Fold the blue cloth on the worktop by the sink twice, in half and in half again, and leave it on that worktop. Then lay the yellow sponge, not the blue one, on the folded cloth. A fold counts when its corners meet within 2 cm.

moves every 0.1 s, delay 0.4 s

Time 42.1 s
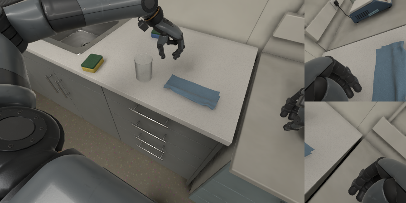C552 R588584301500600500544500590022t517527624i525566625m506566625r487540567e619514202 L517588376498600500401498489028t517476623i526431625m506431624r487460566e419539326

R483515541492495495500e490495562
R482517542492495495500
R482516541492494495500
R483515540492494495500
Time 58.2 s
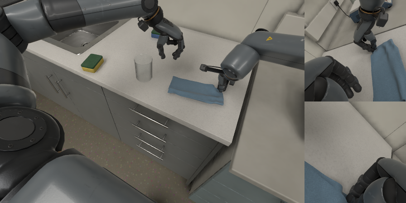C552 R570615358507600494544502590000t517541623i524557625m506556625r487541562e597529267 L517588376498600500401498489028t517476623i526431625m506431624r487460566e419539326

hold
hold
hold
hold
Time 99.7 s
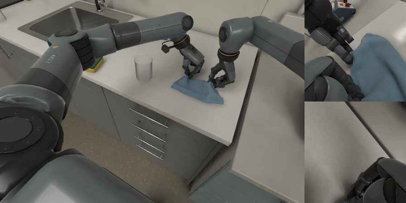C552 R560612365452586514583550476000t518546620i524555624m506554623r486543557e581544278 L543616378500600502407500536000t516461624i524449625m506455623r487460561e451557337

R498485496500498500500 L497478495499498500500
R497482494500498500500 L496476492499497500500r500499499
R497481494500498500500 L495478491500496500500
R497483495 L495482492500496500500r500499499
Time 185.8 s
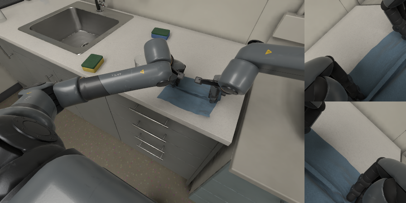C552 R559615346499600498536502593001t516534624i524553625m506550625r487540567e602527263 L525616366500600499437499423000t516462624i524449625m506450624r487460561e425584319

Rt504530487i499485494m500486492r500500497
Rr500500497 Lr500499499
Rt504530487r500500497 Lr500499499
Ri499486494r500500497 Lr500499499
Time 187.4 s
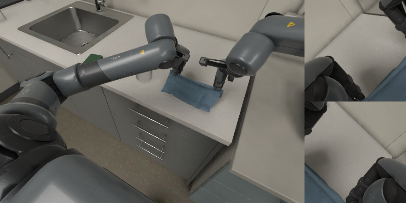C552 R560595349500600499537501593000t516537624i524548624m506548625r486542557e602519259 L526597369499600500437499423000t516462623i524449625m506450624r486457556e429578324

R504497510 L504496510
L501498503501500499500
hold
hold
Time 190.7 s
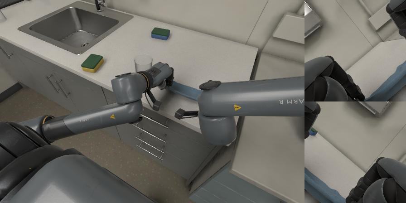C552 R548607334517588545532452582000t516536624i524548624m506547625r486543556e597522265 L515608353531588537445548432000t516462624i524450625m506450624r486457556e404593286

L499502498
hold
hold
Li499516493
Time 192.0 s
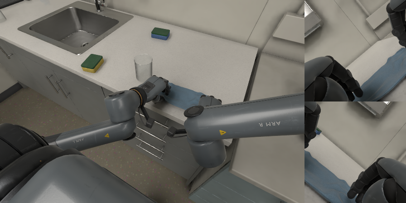C552 R545612328518587547531450581019t517529624i525564625m506565625r487540564e595526268 L512613347531587539445550433020t517471623i525436625m506434624r487460564e401595277

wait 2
Le496494506
Le490482518
Le487472525
R500500500 Le489468527
L501500499e491467527
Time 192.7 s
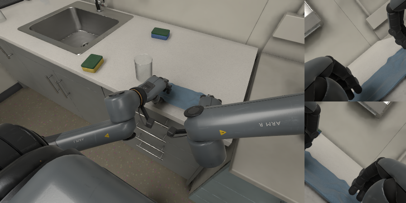C552 R545612328518587547531450581022t517528623i525566624m506566624r487540567e595526268 L512613347531587539445550433022t517473624i525434625m506434625r487460567e401594278

Le493467526
Le496466525
Le499466524
Le501467522
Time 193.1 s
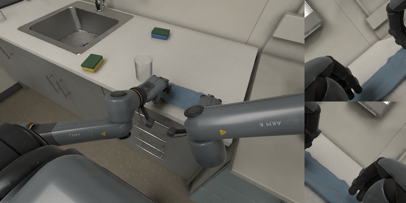C552 R545612328518587547531450581022t517528623i525566624m506566624r487540567e595526268 L512613347531587539445550433022t517473624i525434625m506434625r487460567e396581289

Le503469520
Le505471518
L500501499499501500500e506474515
Le507477513
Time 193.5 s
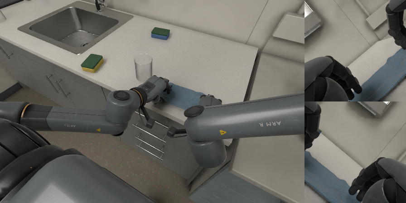C552 R545612328518587547531450581022t517528623i525566624m506566624r487540567e595526268 L512613347531586540445550433022t517473624i525434625m506434625r487460567e396566300

L500500500e506480511
Le507483510
L500500500500500500500e506484509
L500500500e506484509
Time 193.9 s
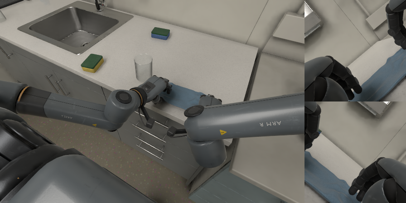C552 R545612328518587547531450581022t517528623i525566624m506566624r487540567e595526268 L512613347532587539445550433022t517472624i525434625m506434625r487460567e398554307

Le507485508
Le507487507
Le506489506
Le506488506
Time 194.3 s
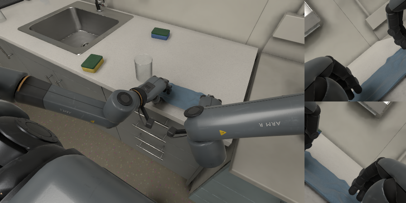C552 R545612328518587547531450581022t517528623i525566624m506566624r487540567e595526268 L512613347532586539445550433022t517472624i525434625m506434625r487460567e401547311

Le506488506
Le506490505
Le506490505
Le507490505
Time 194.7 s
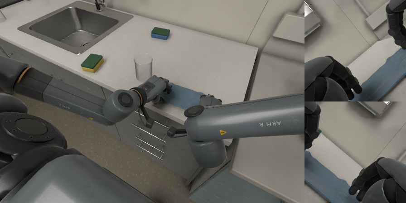C552 R545612328518587547531450581022t517528623i525566624m506566624r487540567e595526268 L512613347532586539445550433022t517472624i525434625m506434625r487460567e404542314

Le507490505
Lt500501500i500499500m500499500e507490505
R497493494 L497493494t500503500i500497500m500497500
R493484486 L493484487
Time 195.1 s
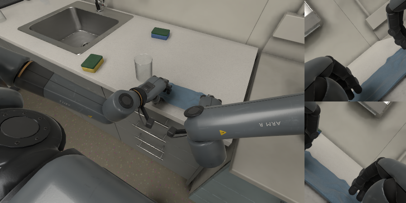C552 R545612328518587547531450581022t517528623i525566624m506566624r487540567e595526268 L512613347532586539445550433022t517472624i525434625m506434625r487460567e407537316

R496479482499501501500 L493480488499501501500
R503482481498501501500 L497480496499504502500e489485483
R508486483497501501500 L501483501499507503500e493484485
R514489486495501502500 L503488505498510505500
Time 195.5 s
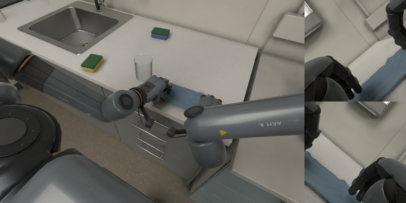C552 R544610326518587547531450581022t517528623i525566624m506566624r487540567e594524267 L511611345532587539445550433025t517474624i525432625m506432625r487460567e406533314

R518491487493502503500 L503491507497513508500
R520490485492502504500 L504490509497515509500
R521488482492502504500 L505488511497516508500
R522488483493502503500 L506488511497515508500
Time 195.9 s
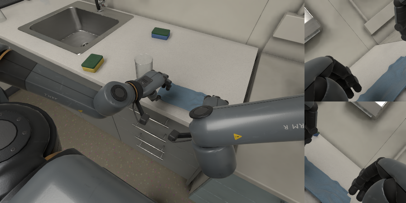C552 R545602319517588543533453582022t517528623i525566624m506566624r487540567e600517260 L510603344531588535438547437028t517475624i526431625m506431625r487460567e402527307

R522490485494502503500 L506488511497513507500
R520492486494502503500 L506489511497512506500
R518492487494501502500 L505491510498511506500
R516492487494501502500 L504492508498510506500
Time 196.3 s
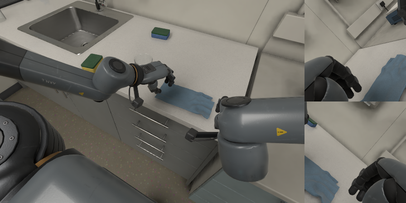C552 R554598311513594533538465586022t517528623i525566624m506566624r487540567e609511245 L511599348526594524420535451028t517475624i526431625m506431625r487460567e401525305

R516492487494502503500 L503492508498510507500
R517492487494502503500 L503492509498511507500
R518492487495501502500 L504492509498511507500
R520490486494501503500 L505490510497512508500
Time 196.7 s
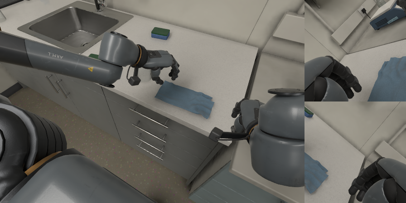C552 R563594305510597524541474588022t517528623i525566624m506566624r487540567e614508229 L514594352521597515410525466028t517475624i526431625m506431625r487460567e404522308

R522489483493502503500 L506489511497514508500
R523489482492502503500 L508488510496516508500
R523489482492502504500 L507488510496515509500
R521491485493502503500 L507490509497513507500
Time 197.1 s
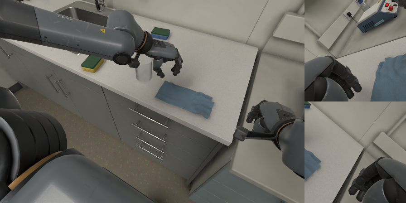C552 R570591298507599515543483589022t517528623i525566624m506566624r487540567e617509213 L515591356513599509403515481028t517475624i526431625m506431625r487460567e411515312

R516493488495501502500 L505492508498511505500
R509496493497501501500 L502495505498506503500
R503498497 L500498502499502502500
hold
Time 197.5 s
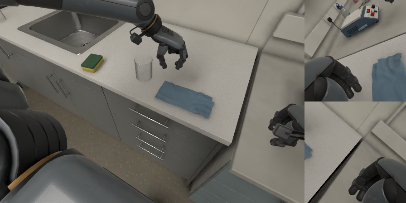C552 R580586290501600504547496588022t517528623i525566624m506566624r487540567e617513195 L518585361502600502400502503028t517475624i526431625m506431625r487460567e422511319

hold
R495502510500499500500t500497500i500502500m500503500 L499503499500495499500t500501500m500499500
R490505520499498500500t500492500i501508500m500508500e502485533 L499506499500490499500t500505500i500495500m500495500
R486508528499497499500e500482545 L497509501500487500500
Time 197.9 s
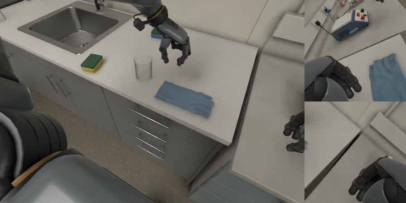C552 R583584288500600500548500588022t517528623i525566624m506566624r487540567e617515191 L519583362498600500401498511028t517475624i526431625m506431625r487460567e425511321

R483508534500497499500 L496511502500484500500
R481509536500497500500 L496512501500483500500
R481509535500496500500 L497511499500483500500e493502496
R481508534500496499500 L498510499500483500500e492505497
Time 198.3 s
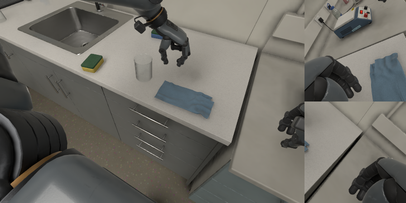C552 R580586293500600499546500589032t517523623i526571624m506571624r487540567e617510204 L519585362499600500400499501033t517478624i526428625m506428625r487460567e423511320

R481508534500497499500 L497511499500483500500e492507498
R481508534500497500500 L496511500500483500500e492509499
R483509533500496500500 L497511501500483499500e493510500
R486509528500497499500 L498511501500483499500e496511502
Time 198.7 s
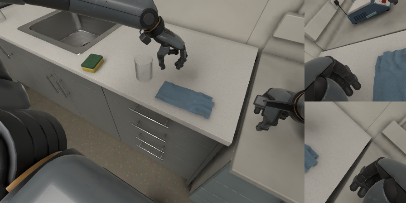C552 R572590309501600498541501591038t517520623i526574624m506574624r487540567e614507226 L517590363498600500403498476037t517480624i526426625m506426625r487460567e420512318

R488509523500497499500 L499512500500483499500e498510503
R489512523 L498513501499482499500
R488517524 L498515501499483498500
R488520523 L499517503499483498500
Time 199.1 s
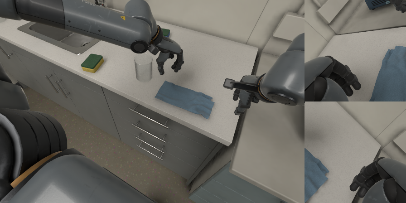C552 R564594324502600497536502593038t517520623i526574624m506574624r487540567e609508242 L516595363499600499413498451037t517480624i526426625m506426625r487460567e417516318

R490520520 L499518503499483498500
R493518516 L499515503499485499500
R494515512 L499512501499487499500
R495511509 L499510501499489499500
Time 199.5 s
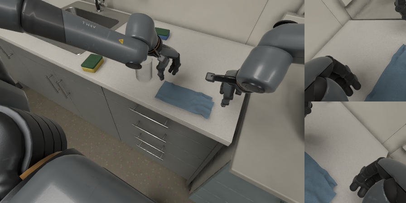C552 R559600334503600497534502594038t517520623i526574624m506574624r487540567e603513254 L515602363501600498428499430037t517480624i526426625m506426625r487460567e418519321

R497507506 L500507501499492499500
R498504503 L500504501
hold
hold
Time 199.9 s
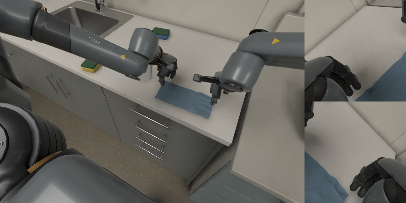C552 R556608341503600497534502594038t517520623i526574624m506574624r487540567e599518261 L515608364503600497445499416037t517480624i526426625m506426625r487460567e420522323

L500499499
hold
hold
hold
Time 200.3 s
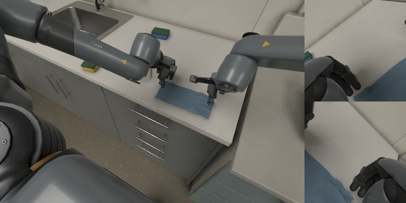C552 R555609342503600497534502594038t517520623i526574624m506574624r487540567e599519262 L515610364504600496450499414037t517480624i526426625m506426625r487460567e420523324

Le495509500
Le492517500
R500500500 Le493519500
Le492515499
Le493516499
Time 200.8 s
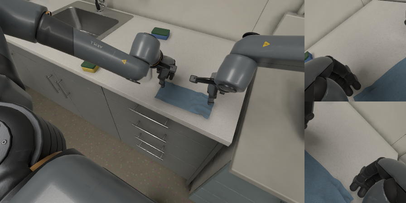C552 R555609342503600497534501594038t517520623i526574624m506574624r487540567e599519262 L515610364504600496449499414037t517480624i526426625m506426625r487460567e419524324

Le493517499
Le494517499
Le495517499
Le496517499
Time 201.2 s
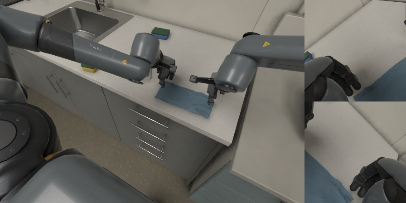C552 R555609342503600497534501594038t517520623i526574624m506574624r487540567e599519262 L515610364504600496450498414037t517480624i526426625m506426625r487460567e416532323

L500500500e495520498
Re499498500 Le496521499
Le497522498
Le497523497
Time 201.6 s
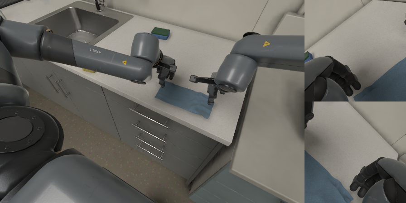C552 R555609342503600497534501594038t517520623i526574624m506574624r487540567e599519262 L515610364504600496450498414037t517480624i526426625m506426625r487460567e414539323

L500500500e498525497
Le499528496
Le501528496
L500500500
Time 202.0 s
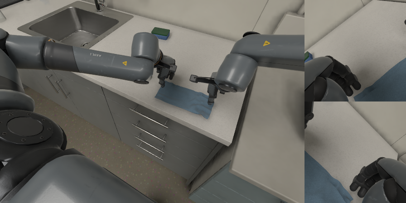C552 R555609342503600497534501594038t517520623i526574624m506574624r487540567e598518262 L515610364504600496450498414037t517480624i526426625m506426625r487460567e412549322

hold
hold
hold
hold
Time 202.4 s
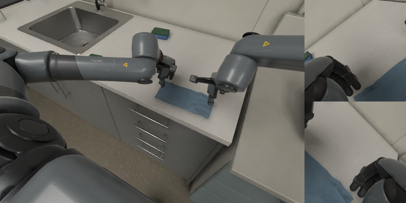C552 R555609342503600497534501594038t517520623i526574624m506574624r487540567e598518262 L515610364504600495449498414037t517480624i526426625m506426625r487460567e412559320

R500500500e499498501 L500501500e500501499
Re499495503 Le500498499
Re499494504 Le501495499
Re498493505 Le501493499
Re498492505 Le501492498
R500501500e498491506 Le501491498
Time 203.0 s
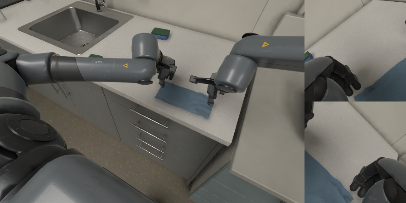C552 R555611342503600497534501594038t517520623i526574624m506574624r487540567e598519262 L515612364504600496449498414037t517480624i526426625m506426625r487460567e412560320

Re498492506 Le501491498
R500500500e498492505 Le501492498
Re498493504 L500499500e501493499
Re499495503 Le501494499
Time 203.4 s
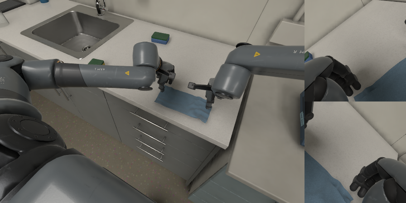C552 R555619342503600497534502594038t517520623i526574624m506574624r487540567e597523265 L515619364504600496449498414037t517480624i526426625m506426625r487460567e413564319

R500499499
hold
hold
hold
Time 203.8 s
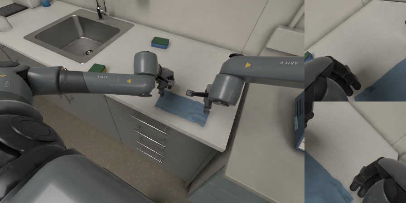C552 R555625342503600497535502594038t517520623i526574624m506574624r487540567e597527267 L515626364504600496450498414037t517480624i526426625m506426625r487460567e413568319

hold
R500501500 L500500500
R499505499 L500504499
R498509498 L499508499
R499509499 L499509499
R500507500 L500508500
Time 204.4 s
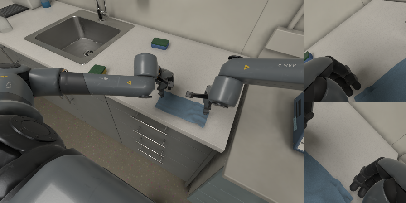C552 R555625342503600497535501594038t517520623i526574624m506574624r487540567e597527267 L515626364504600496449498414037t517480624i526426625m506426625r487460567e413568319

R500505500 L500505500
R500504500
R500503500 L500501499
R500502500
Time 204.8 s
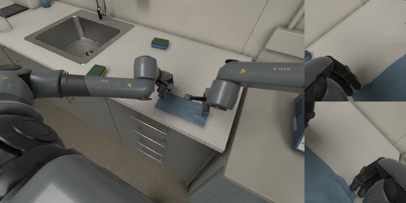C552 R554629342503600497535502594038t517520623i526574624m506574624r487540567e596529268 L515629364504600495449498414037t517480624i526426625m506426625r487460567e414570318

R500502499 L500502500
R500502499
hold
hold
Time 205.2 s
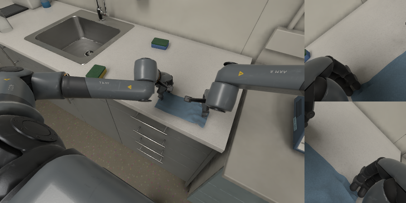C552 R554631342503600497535501594038t517520623i526574624m506574624r487540567e596530268 L514631364504600496449498414037t517480624i526426625m506426625r487460567e414570318

R500500500
L500501500
L500502500
L500502499
L501502499
L501502500
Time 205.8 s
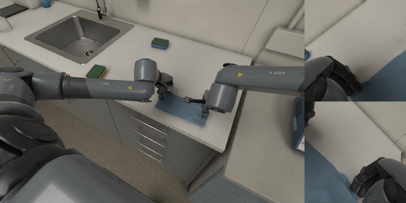C552 R555631342503600497535501594038t517520623i526574624m506574624r487540567e596530268 L514631364504600496449498414037t517480624i526426625m506426625r487460567e414570318

L500502500
Lm500499500
hold
hold
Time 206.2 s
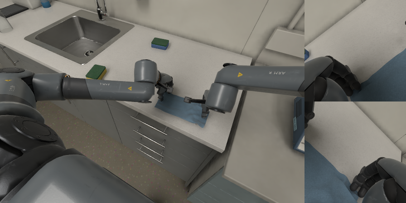C552 R554631342503600497535501594038t517520623i526574624m506574624r487540567e596530268 L515632364504600496449498414037t517480624i526426625m506427625r487460567e414571318

L500502500
hold
R500501500
R500502500 Lm500498501
R501503500
hold
Rt500500501i500500501
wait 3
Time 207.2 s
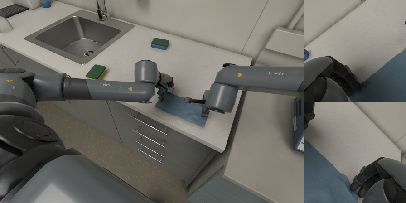C552 R555631342503600498535501594037t517520624i526574625m506574624r487540567e596530269 L515632364504600496449499414038t517480624i526426625m506426624r487460567e414571318

Rt500499500 Lt501501500
R499503497 L498502497
R496503492 L495502493m500498501
R492503486 L493503488500499500500
R489503482 L490503483
R488502480i500498499 L488503481m500500501
R488502480 L489503481t499500500
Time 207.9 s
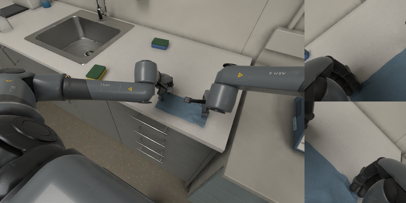C552 R554631341503600498535501594038t517520624i526575625m506574624r487540567e596530268 L514632363504600496449499414039t517481624i526426625m506425625r487460567e413571317

R489502482 L490503482m500501501
R491502484 L490503484m500501500
R492502486 L491503486m500501500
R494502489t501498500 L493503489m500501500
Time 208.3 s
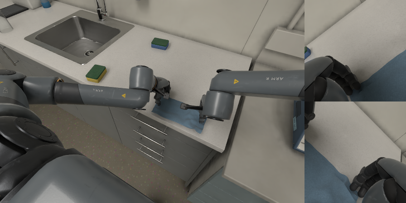C552 R550631334503600498535501594037t517520624i526574625m506574624r487540567e596528268 L510632356504600497450500413039t517481624i526426625m506424625r487460567e408569314

R496502493 L496502493m500501500
hold
Ri500501500
Ri500501501
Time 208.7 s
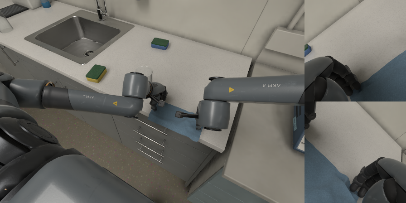C552 R546631327503600498535501594037t517520624i526573624m506574624r487540567e596527268 L506632350504600497450500413038t517481624i526426625m506425625r487460567e404566311

L499502500
Lt501500500
Rt500499500
hold
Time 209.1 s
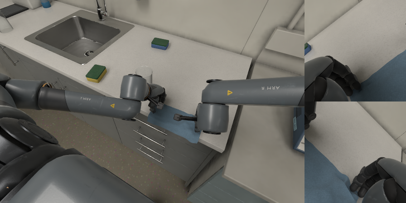C552 R545631326503600497534501594037t517519623i526573624m506574624r487540567e596527268 L506632348504600497450499413038t516481624i526426625m506426624r487460567e404566310

Ri500502500
hold
R500502499497500501500 L499501500498500501500
R499501498496500502500t499500500 L499501499496501502500
R499501498495500502500 L499501499495501503500m500500501
R499501497494500502500t500501500 L498501498495500503500
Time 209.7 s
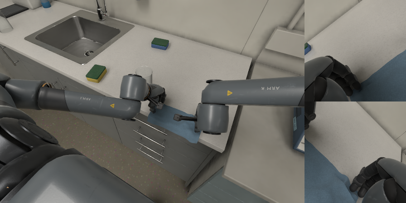C552 R545631326503600498534501594038t517519624i526573625m506574624r487540567e596527268 L506632348504600497450499413038t517480624i526426625m506426624r487460567e404566310

R499502496493500502500t500501500i500499500 L497501497494500503500t499500500
R498502494494501502500 L496501495494500503500
R497502491495500502500i500498500 L496501493495500503500m500499501
R496502490495500502500i500498500 L495501492496500502500
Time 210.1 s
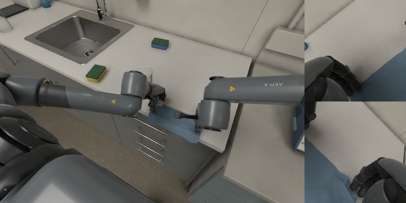C552 R545631325500600491534508594040t517519623i526576625m506574624r487540567e596527267 L505632348501600491449492414037t517480624i526426625m506427624r487460567e404565312

R495501489496500501500i500498500 L494501491497500502500m500498501
R495501489496500501500 L494501491497500502500
R496501491i500499500 L495501491
R497501492497500501500 L496500492498500501500
